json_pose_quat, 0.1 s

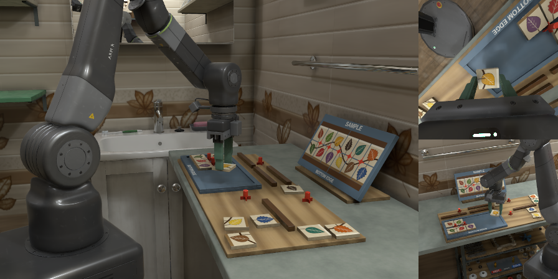R 479 -15 927, 0 0 -100, 90 44 0, 50. Base. Camera -188 -773 1215, 62 76 -22, 77 -63 -1
{"arm": {"position": [0.479, -0.015, 0.927], "rotation": [0.003, 0.528, 0.849, 0.000], "gripper": 0.050}, "base": [0.000, 0.000, 0.000]}

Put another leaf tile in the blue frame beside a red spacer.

{"arm": {"position": [0.514, 0.024, 0.927], "rotation": [0.003, 0.654, 0.756, 0.003], "gripper": 0.049}}
